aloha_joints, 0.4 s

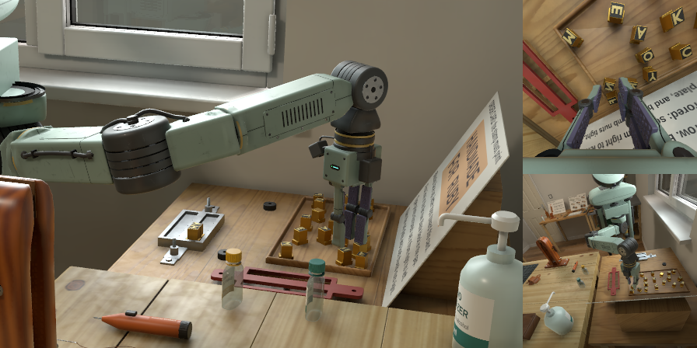R joints 49 102 -81 81 -80 101 -101, 794 -75 60, 0 0 -100, 71 70 0, 28. Torso joints 576. Base. Camera 635 -1395 585, 1 95 -31, 100 0 4
[0.856, 1.774, -1.409, 1.413, -1.392, 1.762, -1.759, 0.23, 0.576, 0.000, 0.000, 0.000]

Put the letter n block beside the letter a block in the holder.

[0.867, 1.747, -1.427, 1.442, -1.413, 1.737, -1.776, 0.23, 0.576, 0.000, 0.000, 0.000]
